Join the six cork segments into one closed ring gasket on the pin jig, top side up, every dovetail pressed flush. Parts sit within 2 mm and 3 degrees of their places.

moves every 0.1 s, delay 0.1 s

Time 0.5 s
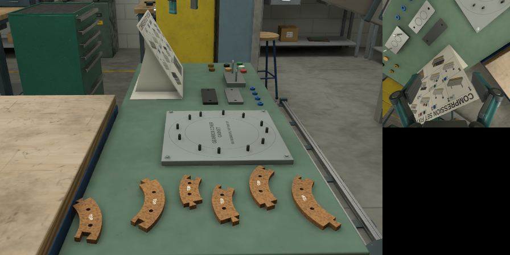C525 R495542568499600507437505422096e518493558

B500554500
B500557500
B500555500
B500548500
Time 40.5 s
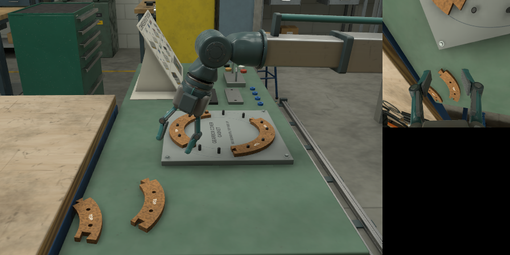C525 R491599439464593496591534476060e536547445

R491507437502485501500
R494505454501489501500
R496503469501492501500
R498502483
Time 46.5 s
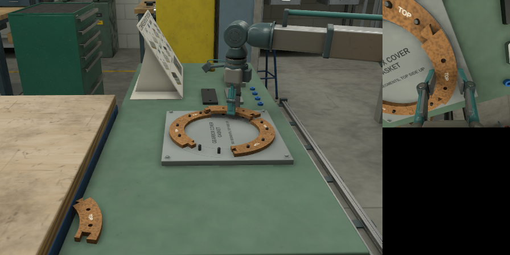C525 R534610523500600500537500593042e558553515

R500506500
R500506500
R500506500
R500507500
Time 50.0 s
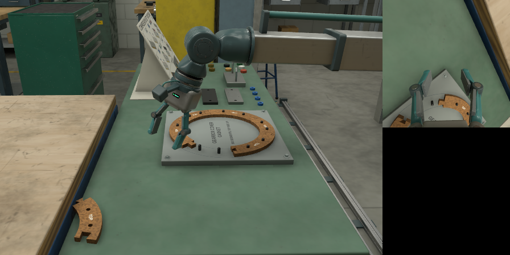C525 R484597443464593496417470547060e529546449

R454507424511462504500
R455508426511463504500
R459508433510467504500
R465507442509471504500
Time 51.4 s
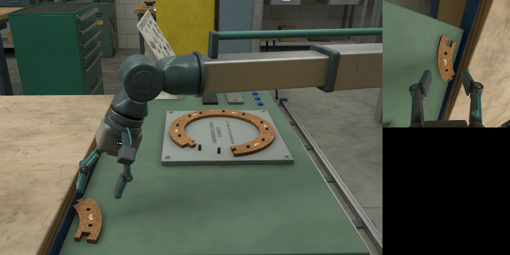C525 R457602400462592489413461471060e502550413

R492508492504504484500
R489514489505506476500
R488520488506507473500
R489525489506506475500
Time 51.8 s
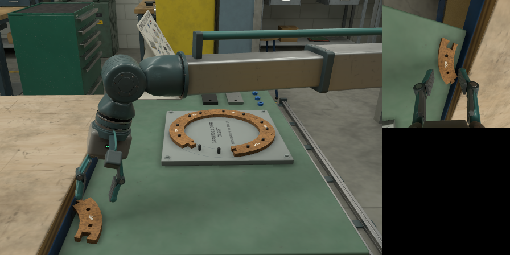C525 R455605398480598494406479474050e487550407

R492526492505504482500
R496524495503502490500
R499519498
R500514500
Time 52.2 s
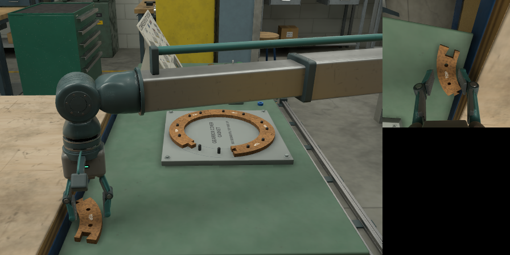C525 R452613395499600500402499478050e477557402

R500509500
R500505500
hold
hold
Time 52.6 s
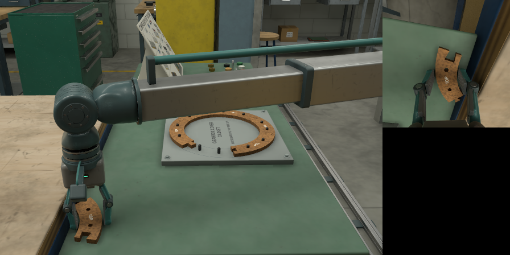C525 R452616395499600500402499478050e476559402

R500500500500500499482
hold
hold
hold
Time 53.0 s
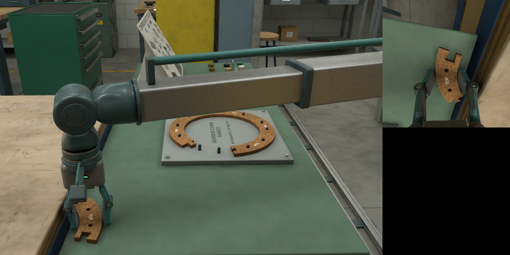C525 R452616395500600500402500478045e476559402

hold
hold
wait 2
R500492500
R501483502500502501500
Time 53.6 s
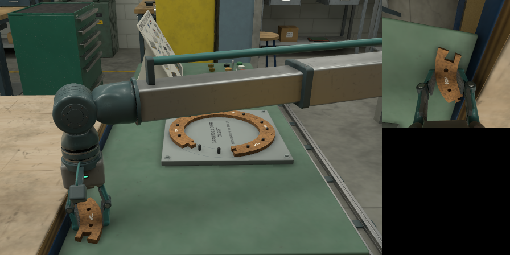C525 R452616395500600500402500478042e476559402

R506469507499507502500
R512460515499514503500
R521455527496525509500
R530454538492535516500
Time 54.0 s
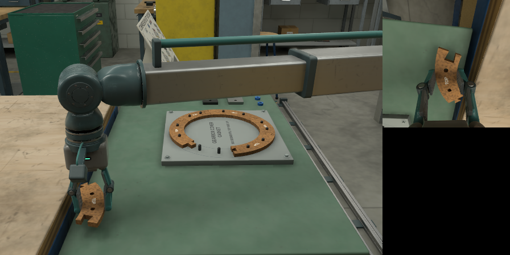C525 R454606398498600499401498488042e479552404

R539464548487544522500
R544474555484550523500
R547486559483553518500
R548494561482554510500
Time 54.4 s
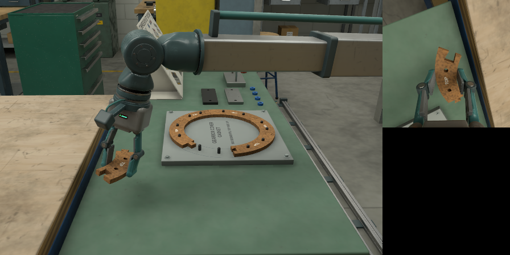C525 R469594416470595493414476546042e510542426

R550498561482554503500
R550500561483554497500
R551501561485555490500
R551502561488555484500
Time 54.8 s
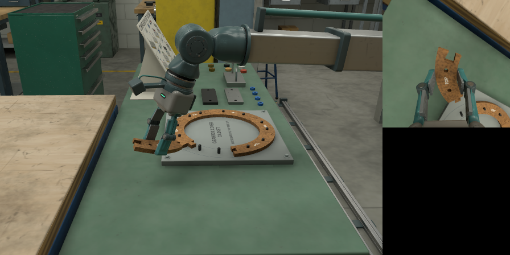C525 R486594436466594494459490590042e530542443

R551507560491555477500
R550512557494553473500
R543520550496547475500
R536525541498539481500
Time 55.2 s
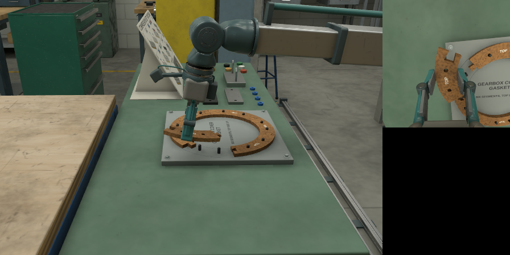C525 R502597456490599499517503598042e533543458

R524527528499527488500
R515526518500517494500
R507521508
R503514504
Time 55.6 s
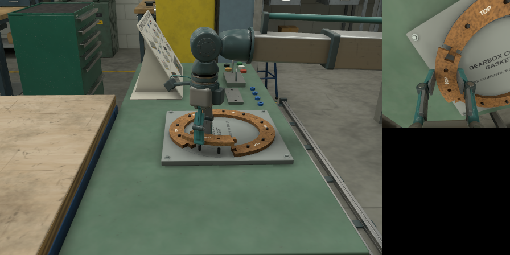C525 R509606463500600500542500591042e534550464

R501507501
hold
hold
hold
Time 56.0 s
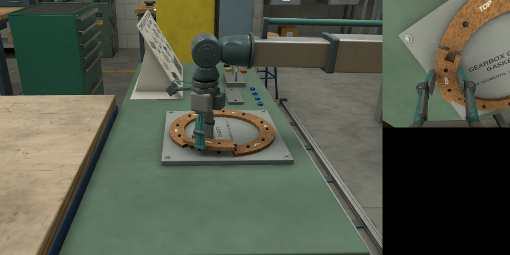C525 R509607463500600500542500591042e534551464

R500501500
R499502501
R499504501
R499506501
R500507501
R500507500
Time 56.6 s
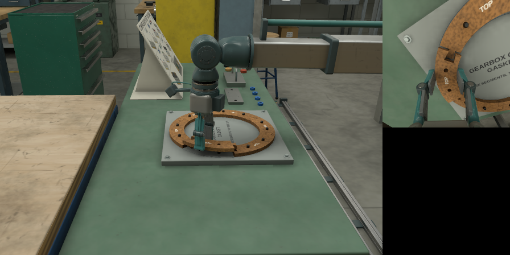C525 R509609464500600500542500591042e534553465

R500507500
R500507500
R500507500
R500507500
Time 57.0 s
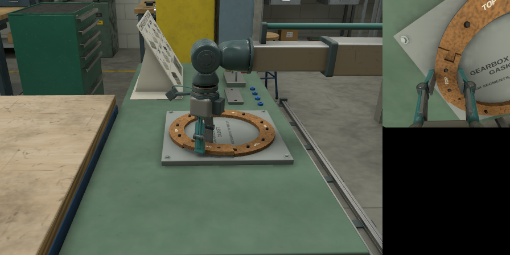C525 R509611464500600500542500591042e534555465

R500506500
hold
R500504500
hold
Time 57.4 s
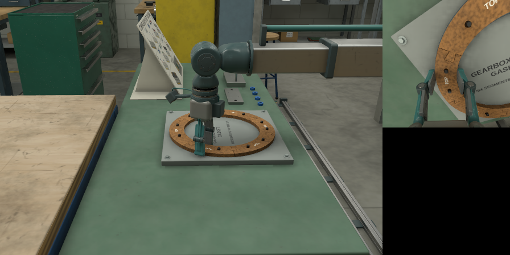C525 R509612464500600500542500591042e534556465

hold
R500502500500500500510
R500501500
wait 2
R500499500
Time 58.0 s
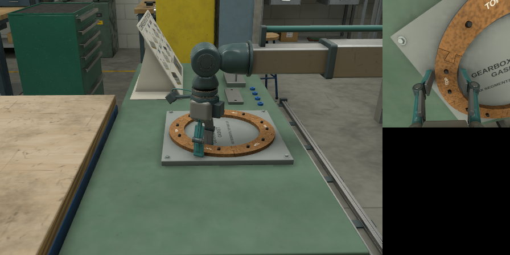C525 R509613464500600500542500591052e534556465

hold
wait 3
R500495500500500500508
R500489500
R501477500
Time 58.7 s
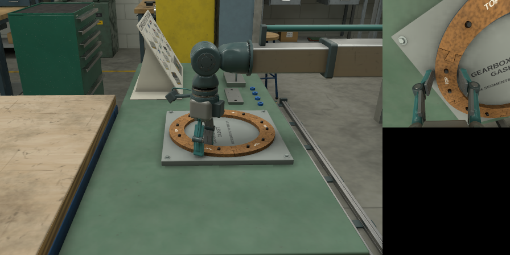C525 R509611464500600500542500591054e534554465

R504465500500500501500
R514451500500500504500
R526442500500500508500
R542435501499500513500
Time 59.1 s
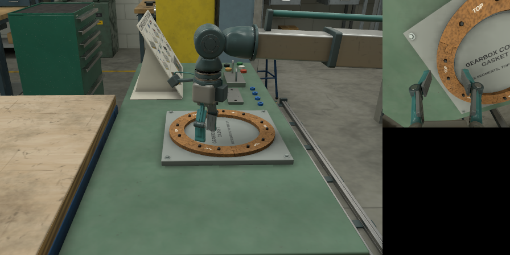C525 R512597464496600500542502591060e539542465

R554435501499500517500
R559440502499500519500
R556449501500500518500
R543462501500500514500
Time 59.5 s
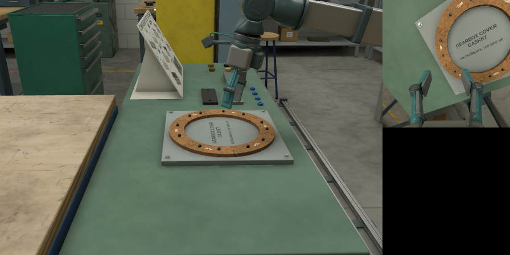C525 R530577464476597499541511591060e568527465

R529475501500500509500
R516486500
R507494500500500502500
hold
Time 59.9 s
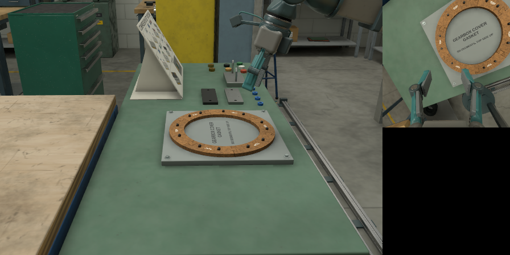C525 R538570464469595499540514591060e579523466

hold
hold
hold
hold
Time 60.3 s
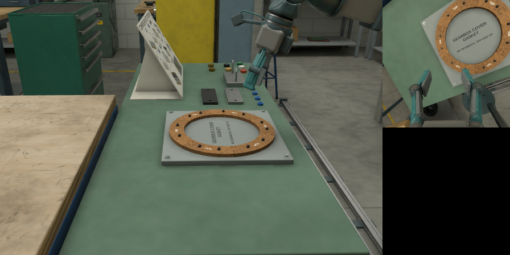C525 R538570464468595499540514591060e580522466

hold
hold
hold
hold
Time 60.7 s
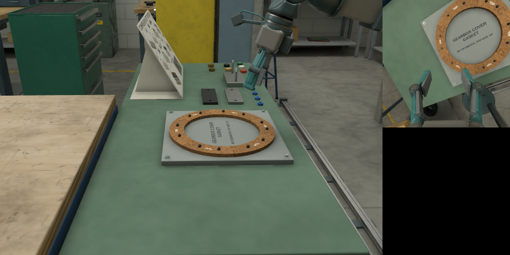C525 R538570464468595499540514591060e580522466

done
